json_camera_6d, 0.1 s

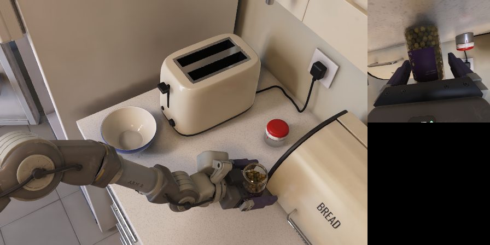R 187 144 943, 88 -2 47, -32 -75 57, 94. Camera 1808, 2 -61 -79
{"arm": {"position": [0.187, 0.144, 0.943], "rotation": [-0.344, 0.658, 0.670, -0.323, -0.753, 0.573], "gripper": 0.094}}

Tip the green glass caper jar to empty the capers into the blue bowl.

{"arm": {"position": [0.188, 0.144, 0.943], "rotation": [-0.344, 0.658, 0.670, -0.323, -0.753, 0.573], "gripper": 0.054}}
